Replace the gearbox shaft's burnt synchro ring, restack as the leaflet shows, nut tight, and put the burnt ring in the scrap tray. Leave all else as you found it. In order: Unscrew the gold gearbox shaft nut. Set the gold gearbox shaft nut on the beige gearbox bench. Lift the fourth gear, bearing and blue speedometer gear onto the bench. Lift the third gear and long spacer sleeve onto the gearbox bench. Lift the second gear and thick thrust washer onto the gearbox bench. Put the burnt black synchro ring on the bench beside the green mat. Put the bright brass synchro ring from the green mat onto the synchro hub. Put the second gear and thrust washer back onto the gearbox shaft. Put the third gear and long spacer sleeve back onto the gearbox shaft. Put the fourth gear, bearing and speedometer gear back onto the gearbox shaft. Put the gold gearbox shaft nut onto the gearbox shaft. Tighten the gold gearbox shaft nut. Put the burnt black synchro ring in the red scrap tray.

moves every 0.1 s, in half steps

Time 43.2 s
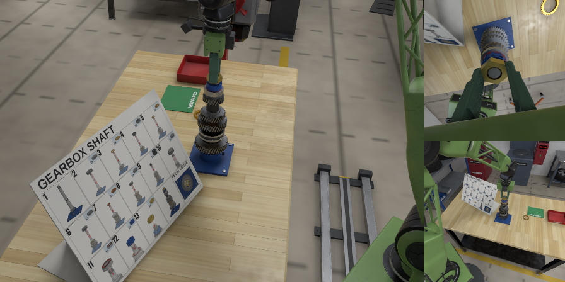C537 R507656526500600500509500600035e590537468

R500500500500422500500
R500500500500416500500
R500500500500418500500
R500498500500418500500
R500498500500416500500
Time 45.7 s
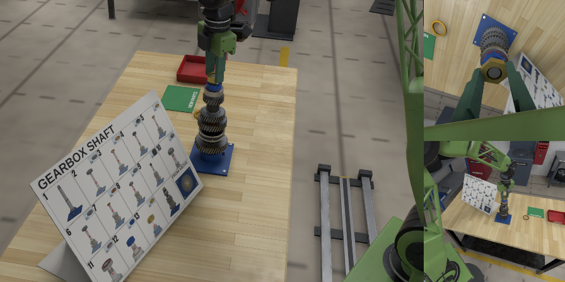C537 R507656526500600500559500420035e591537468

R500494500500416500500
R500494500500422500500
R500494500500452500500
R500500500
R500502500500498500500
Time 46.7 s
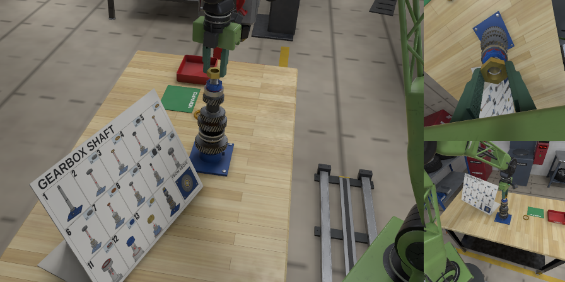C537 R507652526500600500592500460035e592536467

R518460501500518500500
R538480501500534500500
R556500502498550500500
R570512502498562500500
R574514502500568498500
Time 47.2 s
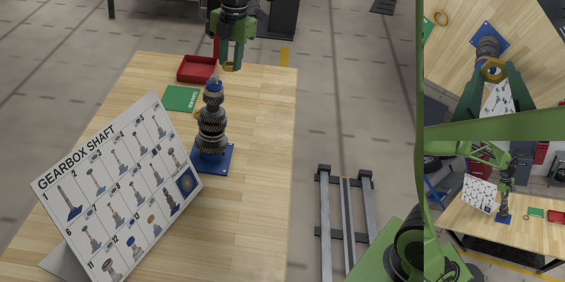C537 R519648526500600500571500430035e601533463

R577514501500570498500
R573518500500570500500
R566524503500570500500
R560532502500570498500
R550544501500570498500
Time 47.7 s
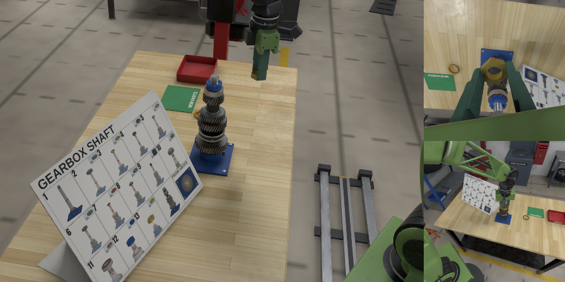C537 R537654527500600500514500401035e611531460

R542550500500570500500
R530560500500570500500
R520570501500570500500
R514578502500570500500
R512582500500570500500
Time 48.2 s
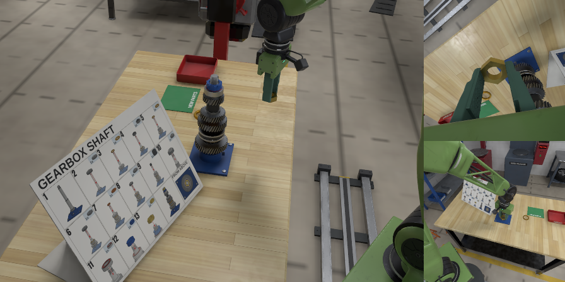C537 R545672527500600500450500413035e607533465

R508584499500570500500
R508584499500570500500
R508582501500570500500
R510582501500570500500
R510584501500570500500
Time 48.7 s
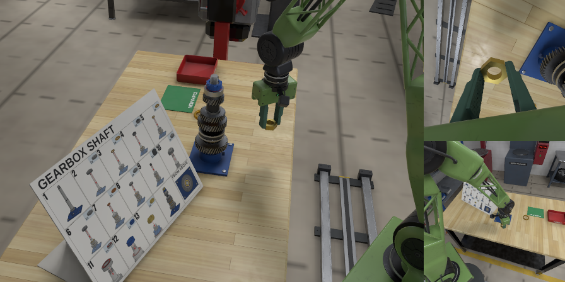C537 R548695527500600500408500462035e595538478

R510582499500570500500
R508576499500562500500
R506568501500552500500
R504564501500534500500
R502560500500516500500
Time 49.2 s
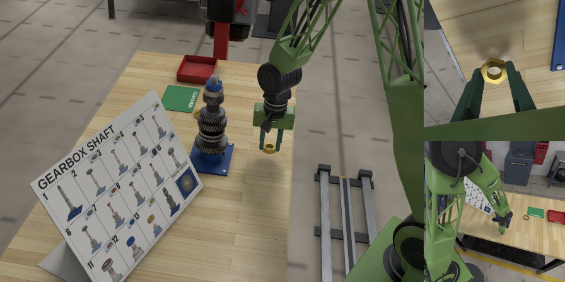C537 R550715527500600500401500512035e582546493

R500544498
R500526500
R500512500
R500504500
hold
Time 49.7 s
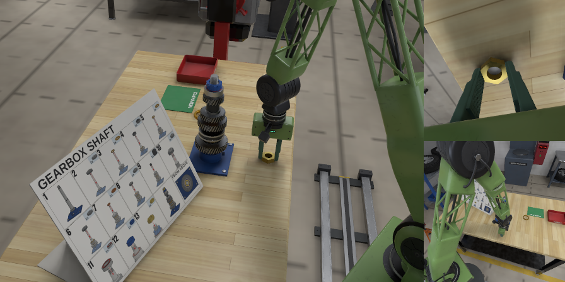C537 R550722527500600500401500514035e577550498

hold
R500500500500500500511
hold
hold
hold
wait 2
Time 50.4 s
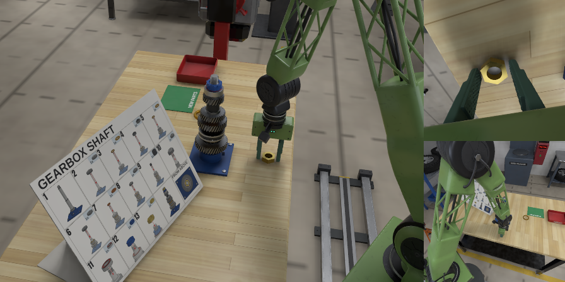C537 R550722527500600500401500514046e577550498

R498484500500502500528
R496462499
R496434499500504500500
R494414501500506500500
R492400499500506500500
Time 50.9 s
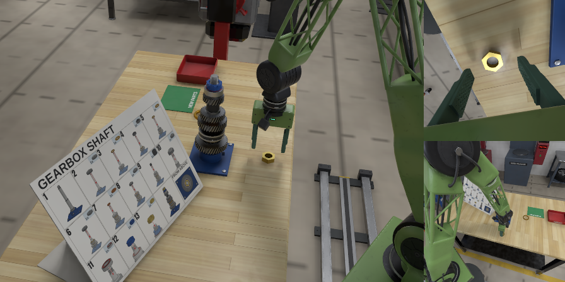C537 R549709527500600500401500517074e586543488

R490396499500506500500
R490396501500506500500
R492394501500508500500
R492394501500508500500
R490396499500506500500
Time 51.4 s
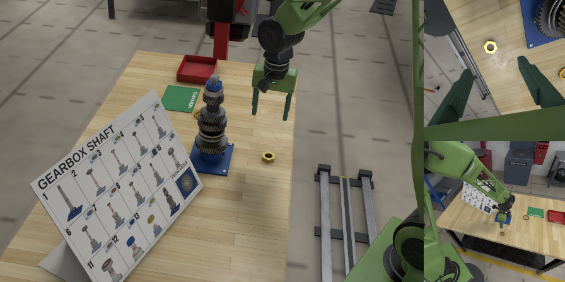C537 R546680527500600500403500523074e603534469

R490396499500506500500
R486396500500506500500
R474400500500508500500
R456412500498508500500
R434434499498510500500
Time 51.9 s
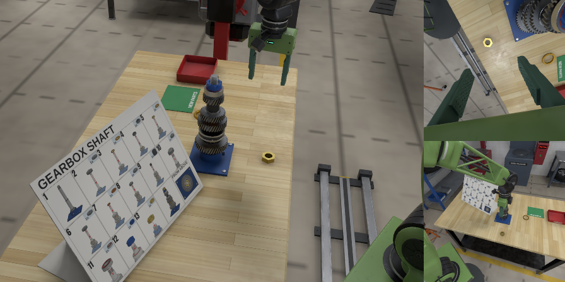C537 R540653526500600500404500530074e613531458

R411458500500510500500
R397482500500510500500
R395500499500508500500
R403514499500508500500
R416526496500508502500
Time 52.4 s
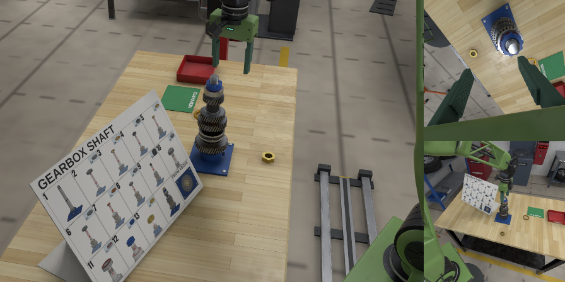C537 R515648526501600500407501538074e599534464

R446548498
R472572500
R490580501
R496574499500502500500
R500556500
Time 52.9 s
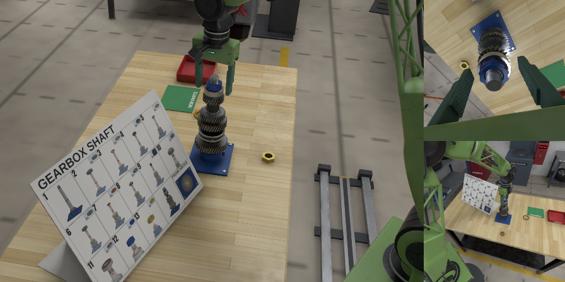C537 R507665526500600500408500540074e587538471

R500540500
R502520498
hold
hold
hold
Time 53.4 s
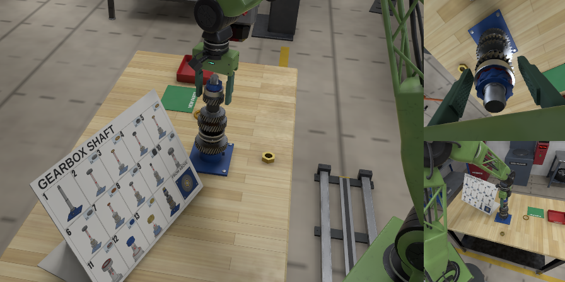C537 R507671526500600500409500540074e584539472

R500500500500498500460
R500500500500498500460
R500500500500500500460
R500500500500502500460
R500500500500500500490
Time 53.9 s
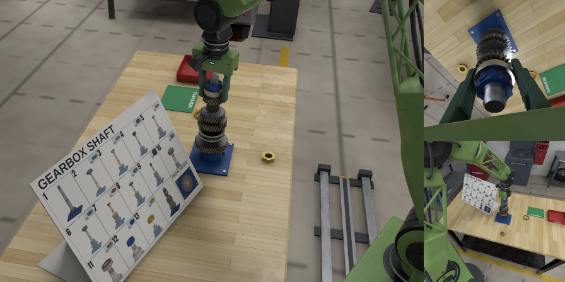C537 R507671526500600500408500540054e584539472

R500500500500500500490
R500500500500500500490
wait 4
R500486500
R500470500
R500452500
R500438500
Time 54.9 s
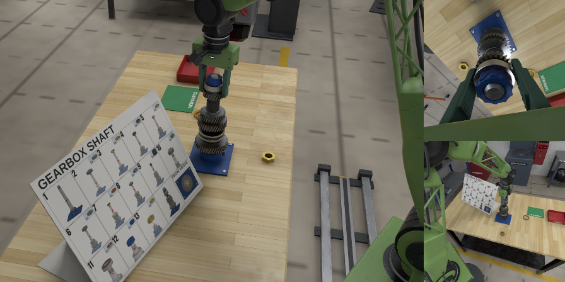C537 R507665526500600500408500540054e587538471

R500422500
R502414500
R503422506
R508434517
R519460537
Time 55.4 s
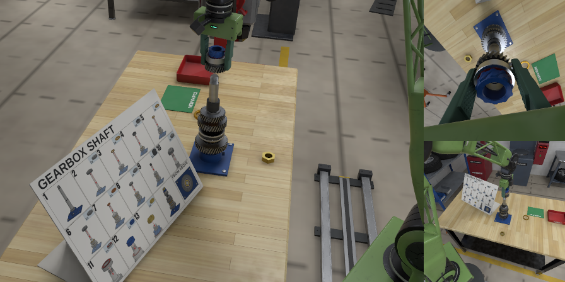C537 R508646527500600500408500540054e594535466

R532480559
R542492577
R548498590
R550512592
R547530585
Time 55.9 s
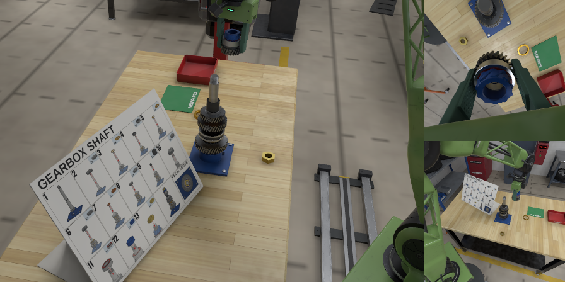C537 R519644548500600499408500540054e597537474

R535554566
R526574546
R515592524
R505602509
R500606500
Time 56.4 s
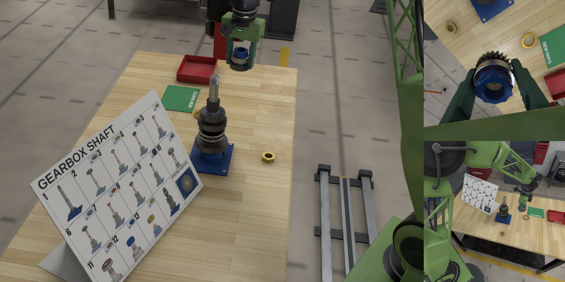C537 R525662559500600500408500540054e591541486

R500606500
R502604500
R500604500
R500604498
R500604498
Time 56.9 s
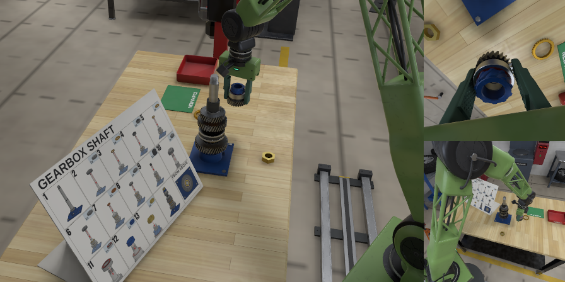C537 R525695559500600500408500540054e580549498

R500600500
R500594500
R500574500
R500554498
R500532498
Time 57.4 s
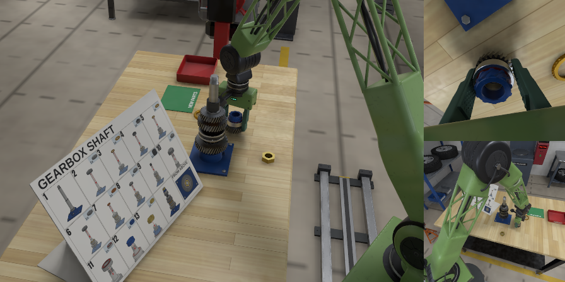C537 R525717559500600500408500540054e569559510

R502518500
R502506500
hold
hold
hold
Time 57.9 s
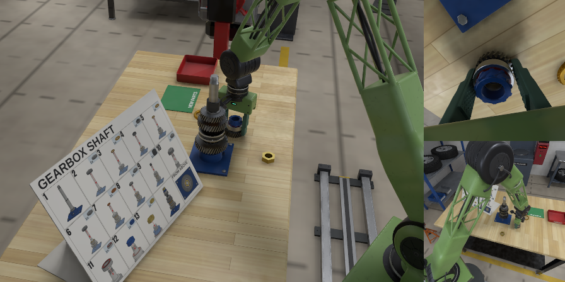C537 R525721559500600500408500540054e568560512

R500502500500500500512
hold
hold
hold
hold
hold
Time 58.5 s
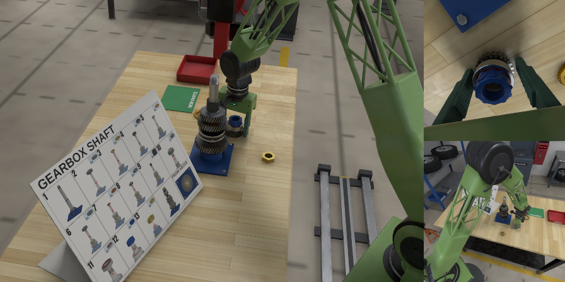C537 R525721559500600500408500540066e568561512

R500482500500500500520
R500460500
R500432498
R498414498498500502500
R495400493489500505500
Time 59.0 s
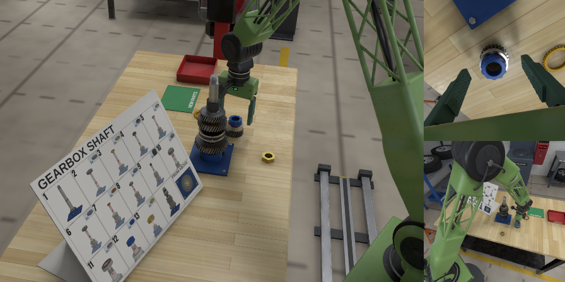C537 R525705558499600499408500540086e574554505

R491400489477500509500
R487410480459500517500
R480418471444500524500
R476422468436500527500
R474420468435500529500
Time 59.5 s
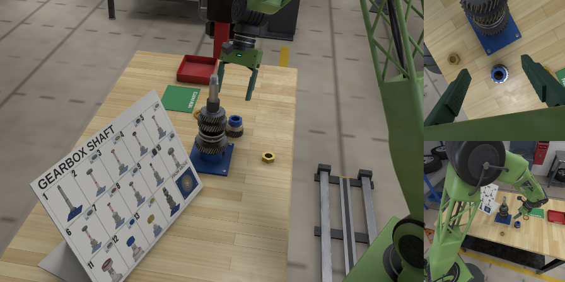C537 R521681551481588457408500540086e584551506

R474422468435500529500
R474430466438500528500
R474454458449500521500
R471482445463500517500
R467516431479500509500
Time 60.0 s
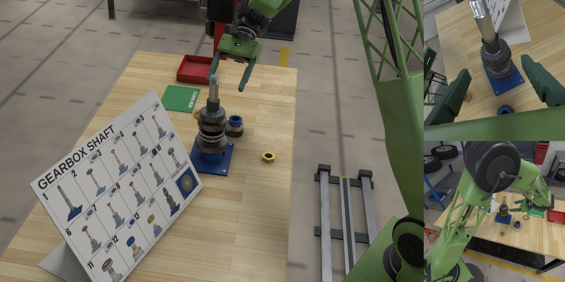C537 R513669540467557425408500540086e583556516

R466540427489500505500
R470548429
R476544442
R482532455
R486522470
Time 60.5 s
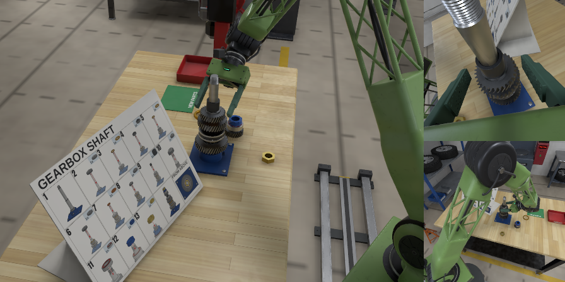C537 R506680524466554423408500540086e575558514

R494510485
R499502496
hold
R500500500
R500500500500500500460
R500500500500500500460
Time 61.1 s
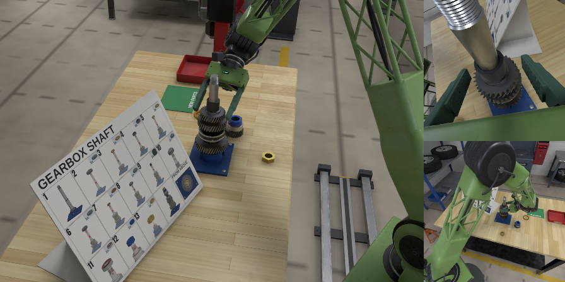C537 R506681523466554423408500540085e574558513

R500500500500500500460
R500500500500500500460
R500500500500500500460
R500500500500500500490
R500500500500500500490
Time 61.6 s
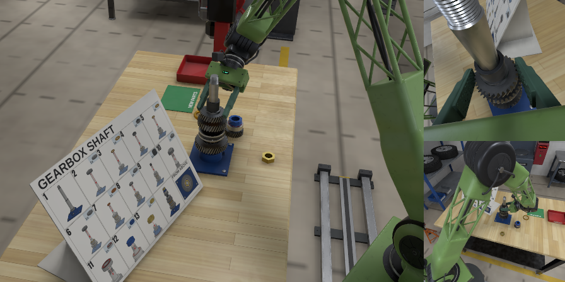C537 R506681523466554423408500540065e574558513

R500500500500500500490
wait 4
R500486500
R500470500
R500450500
R500438502
R500420502
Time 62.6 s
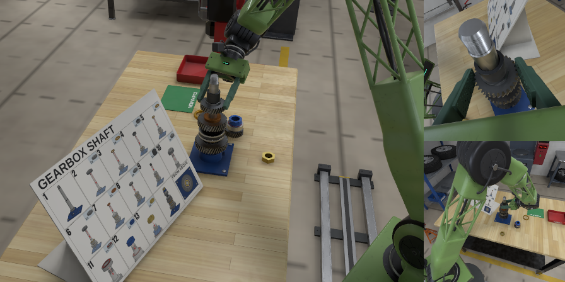C537 R506672523467555423408500540065e578554508

R500408500
R500404500
R500406502
R497412504
R491424505
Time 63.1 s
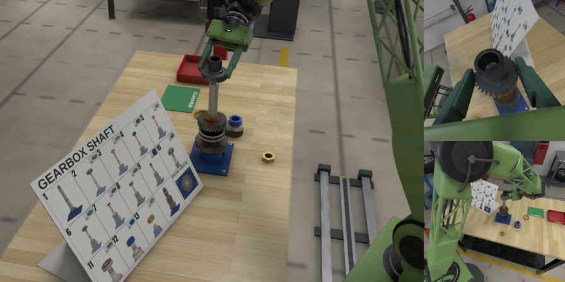C537 R506650523466555423408500540065e586547498

R472448514
R450472527
R426490540
R410494548
R404498551
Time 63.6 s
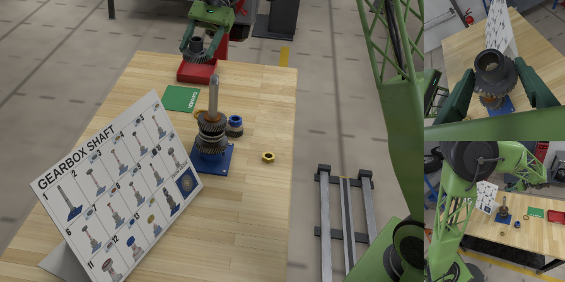C537 R491640531467555423408500540065e579551503

R404502553
R404508551
R408520550
R423544542
R443568530
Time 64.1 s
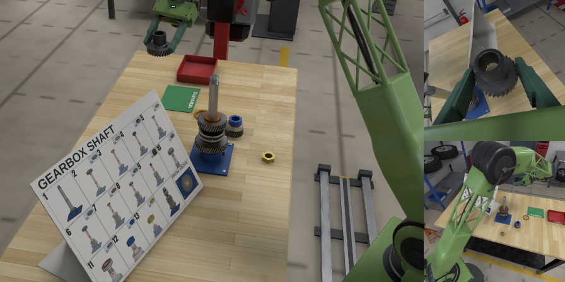C537 R467645544467555423408500540065e561566515

R465590517
R485602508
R498608502
R502610502
R502610502
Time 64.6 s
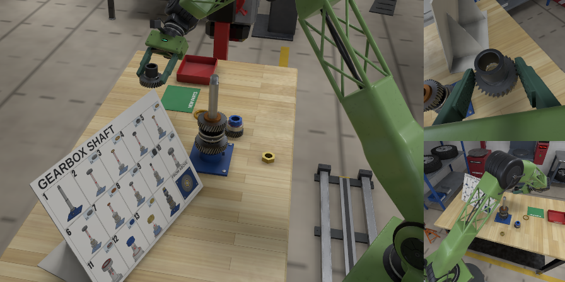C537 R462673546466554423408500540065e551577524

R502608500
R502606500
R502608500
R500606502
R500598500
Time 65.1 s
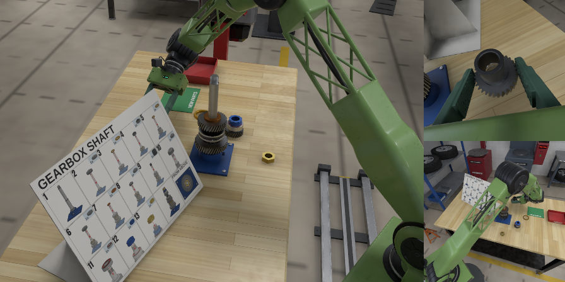C537 R462700546466554423408500540065e543591533

R500578500
R502558500
R502536500
R502520500
R500506500
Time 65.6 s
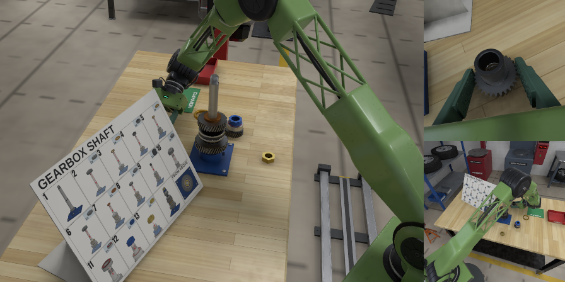C537 R462717546466554423408500540065e538599538

R500500500
hold
hold
R500498500
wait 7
R500500500500500500513
hold
hold
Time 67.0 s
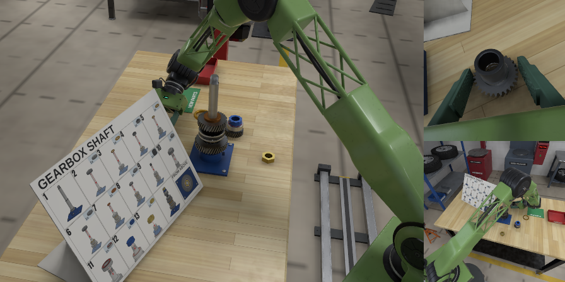C537 R462717546466554423408500540078e538599538

hold
hold
hold
R506490513500500500519
R514480530
R528462548
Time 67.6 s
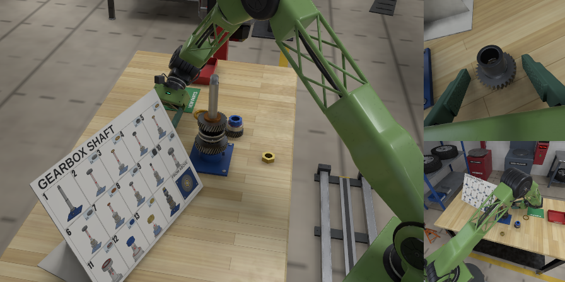C537 R464715551466554423408500540094e540598539

R541448556
R559436539
R571436512
R579438483
R584442465
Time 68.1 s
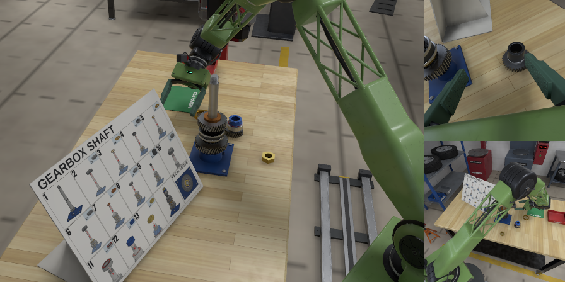C537 R482698555466554423409499540097e554587539

R583444455
R583444455
R583444455
R583446455
R577452456
